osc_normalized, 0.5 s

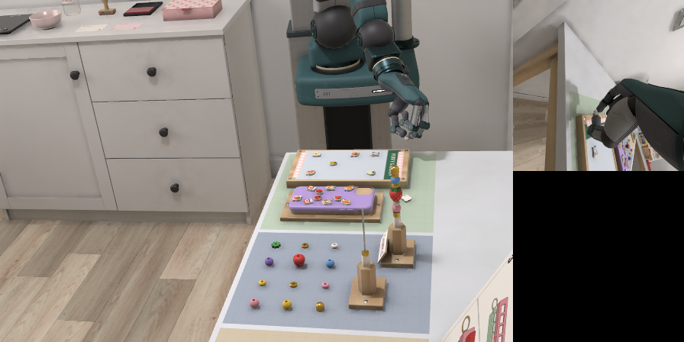R 509 148 43, 39 -18 -90, 73 66 19, 3, tips 18 34 106, 18 58 107, 7 44 67. Camera 1908 85 733, -87 -16 -46, -11 99 -12

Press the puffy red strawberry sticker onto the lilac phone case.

[0.051, -0.091, -0.003, 0.303, 0.097, -0.332, 1.00, 0.000, 0.000, 0.000, 0.000, 0.000, 0.000, 0.000, 0.000, 0.000]
